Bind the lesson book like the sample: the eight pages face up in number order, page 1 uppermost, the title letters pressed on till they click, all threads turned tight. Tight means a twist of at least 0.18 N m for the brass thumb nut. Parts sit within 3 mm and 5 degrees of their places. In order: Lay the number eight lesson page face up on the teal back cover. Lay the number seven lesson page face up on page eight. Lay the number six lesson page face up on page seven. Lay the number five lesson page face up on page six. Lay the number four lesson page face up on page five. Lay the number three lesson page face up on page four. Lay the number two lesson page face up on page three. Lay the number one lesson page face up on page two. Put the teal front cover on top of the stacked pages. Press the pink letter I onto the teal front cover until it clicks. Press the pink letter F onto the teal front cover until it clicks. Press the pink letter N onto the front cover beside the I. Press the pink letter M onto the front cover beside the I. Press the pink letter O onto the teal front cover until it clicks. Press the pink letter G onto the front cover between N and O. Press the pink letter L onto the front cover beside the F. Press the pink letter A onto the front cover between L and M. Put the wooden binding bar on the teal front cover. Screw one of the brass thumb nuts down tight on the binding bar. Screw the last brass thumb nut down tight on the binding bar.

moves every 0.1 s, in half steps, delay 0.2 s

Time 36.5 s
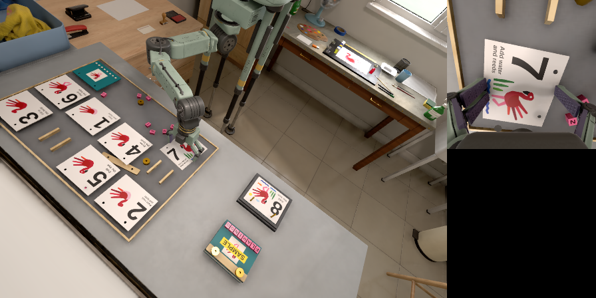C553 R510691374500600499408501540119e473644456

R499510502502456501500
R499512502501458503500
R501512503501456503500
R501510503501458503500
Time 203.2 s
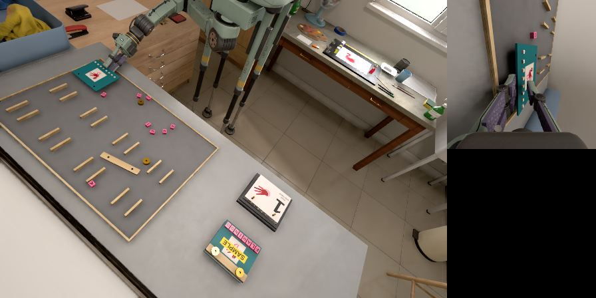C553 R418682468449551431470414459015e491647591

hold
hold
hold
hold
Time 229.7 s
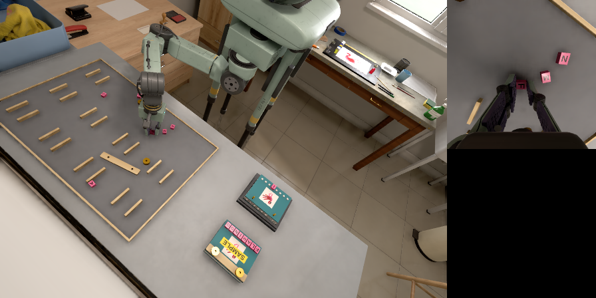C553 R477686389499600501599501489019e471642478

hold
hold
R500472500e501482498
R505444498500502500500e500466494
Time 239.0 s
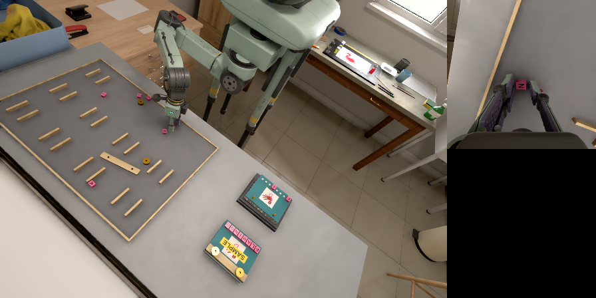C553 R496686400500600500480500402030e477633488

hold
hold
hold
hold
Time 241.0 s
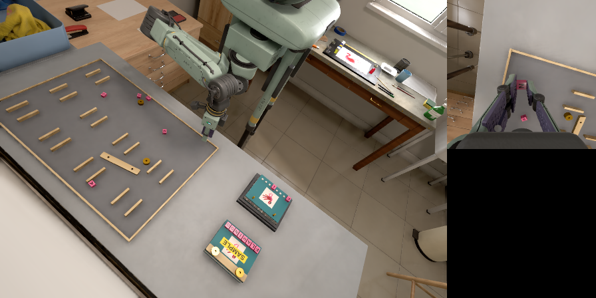C553 R535669377499600501463501407018e472613441

R601500442498512499500e537508360
R599502442500512500500e547510366
R599500442498514499500e559504376
R597500443498514499500
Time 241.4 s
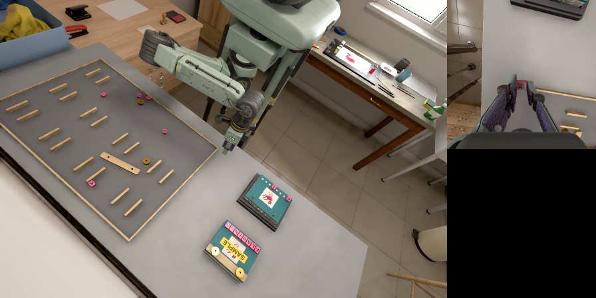C553 R556669365499600501455501411018e479614411

R599500442498514499500e574508393
R602502440498512499500e578514398
R599502442499512497500e583502415
R597500441498512499500e587490429
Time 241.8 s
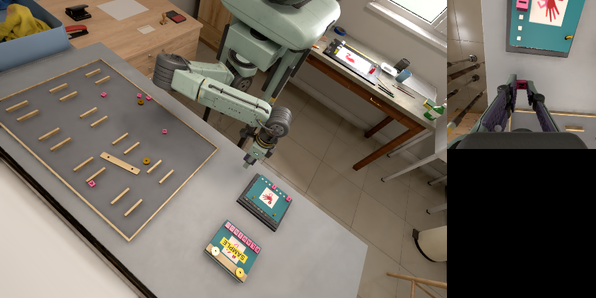C553 R579669351499600501445501416018e494616388

R591502445498512499500e585490441
R565516461498508499500
R538526477498506499500
R515522488
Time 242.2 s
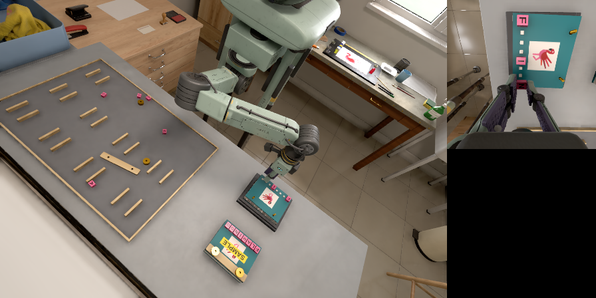C553 R596671341499600501440500420018e511614375

R504510495
hold
hold
hold
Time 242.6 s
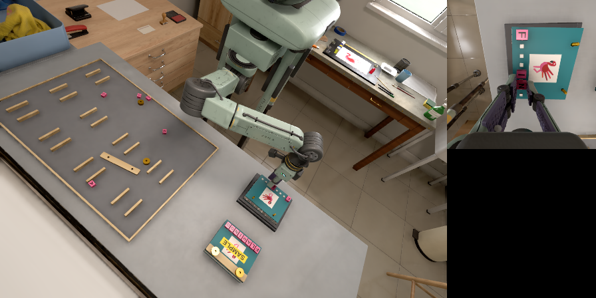C553 R597673340500600500439500421018e513615373

hold
R500508500
R502514501501502498500
R503514499
R499508497
R499508497
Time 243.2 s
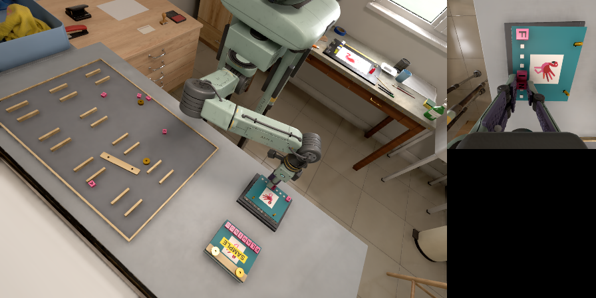C553 R597675340500600501438501422018e512617373

R500514500
R500524500
R500534500
R500534500
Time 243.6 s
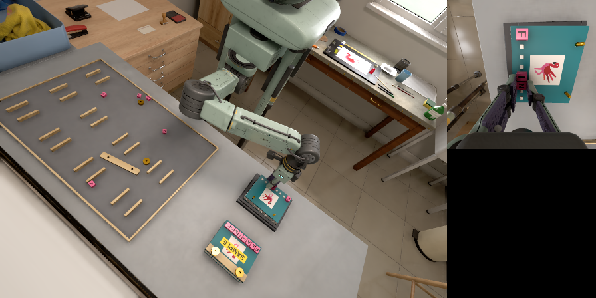C553 R597676340500600500438500421018e512618373

hold
hold
R498516499502500501512e497500501
R498502499e499492504
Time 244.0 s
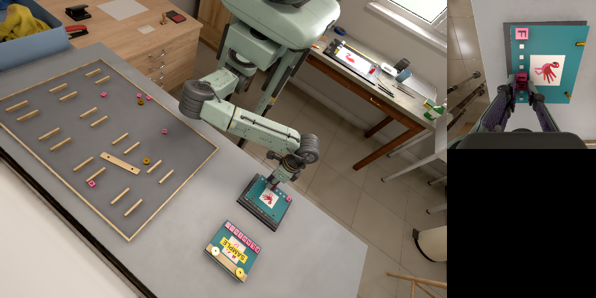C553 R597676340501600500438500421018e512618372

R499498502
R499490502
R492472504
R480456510500498500500
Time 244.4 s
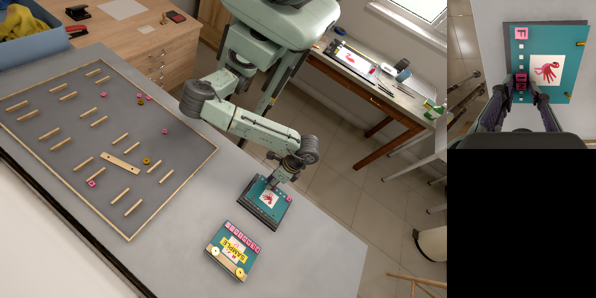C553 R597676340500600500438500421031e512617373

R449462524500490500500
R418480539500484500500e426498552
R401494546501480498500e410508568
R398500549500478500503e411518572
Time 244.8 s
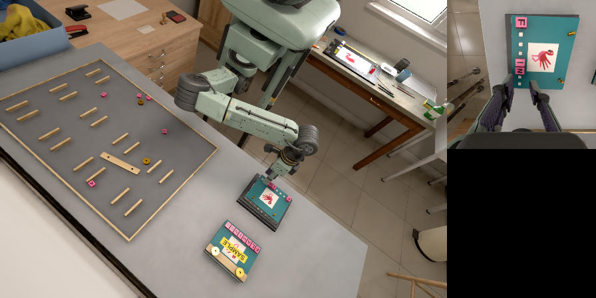C553 R587669345500600500443500418031e503615380

R398502549502478501500e416526576
R398504549502478501500e420530582
R395504550502478501500e424534590
R395504550502478501500e428540595
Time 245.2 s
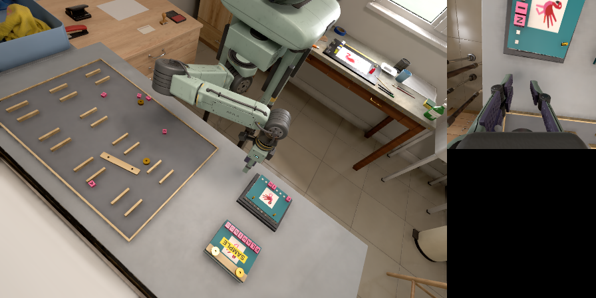C553 R563669357501600500459500409034e486620396

R399504547502478501500e439534599
R398504549502478501500e450506618
R395502550501478503503e457500627
R400502548499478502500e470498627
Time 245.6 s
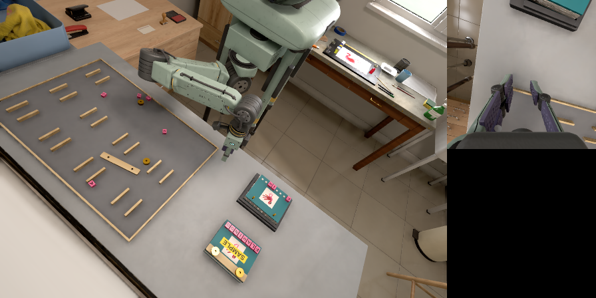C553 R542670367501600500473501404034e472626419

R396504548500478500500e480504629
R396502548502478501500e490496630
R398502549502478501500e498506620
R398502549501478503500e509496620
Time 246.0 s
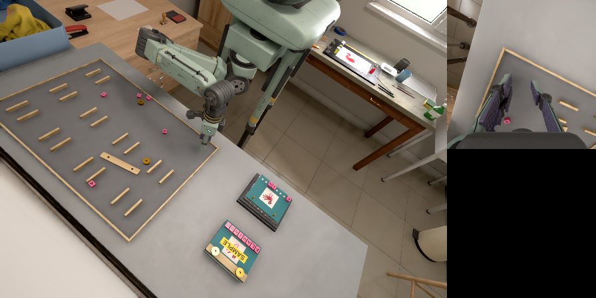C553 R523670376501600500487500401037e468626446

R398504549499480502500e516500612
R399504547500480500504e524492606
R404508544500478500500e524500587
R411512543501480503500e528488576
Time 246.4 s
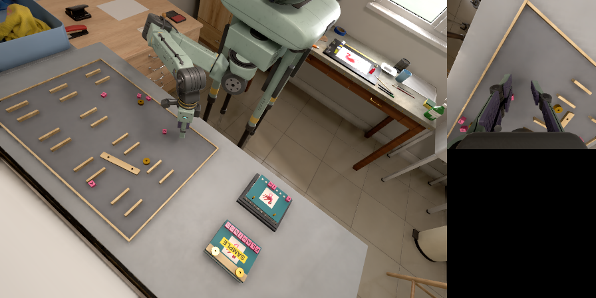C553 R502671386501600500502500400037e471626470

R441528528501486503500e519496549
R474540512e507508524
R496532501
hold
